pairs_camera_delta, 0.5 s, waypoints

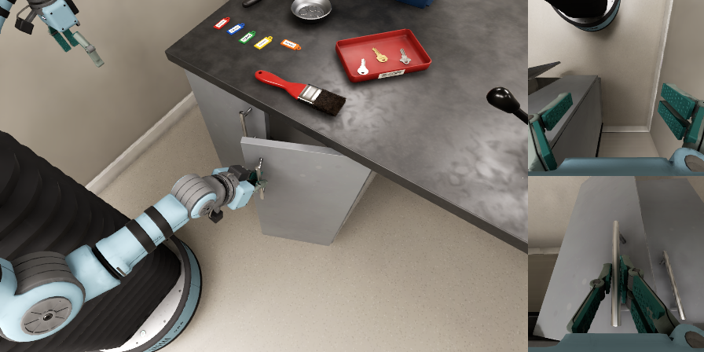R -15 13 691, 46 -9 88, -76 -55 35, 12. L -478 -322 752, 6 48 88, -80 -51 33, 120. Camera 1383, -6 -47 -88

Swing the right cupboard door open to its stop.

R: position x=+17 y=+88 z=-47 rotation rx=-0.5 ry=+0.8 rz=+1.0 grip=-12 | L: position x=-1 y=+0 z=+0 rotation rx=+0.2 ry=+0.1 rz=+0.0
